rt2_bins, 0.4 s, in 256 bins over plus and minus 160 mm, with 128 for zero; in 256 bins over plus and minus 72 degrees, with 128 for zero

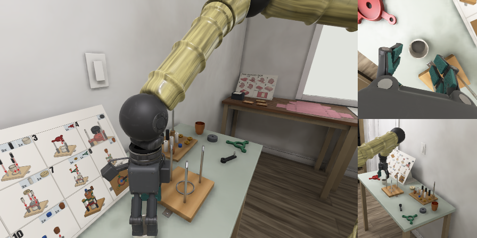R 833 -35 88, 0 0 -100, 3 -100 0, 76. Base. Camera 769 244 423, 0 -94 -35, -100 -1 3

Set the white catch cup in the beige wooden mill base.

0 128 129 120 128 128 128 81 128 128 128
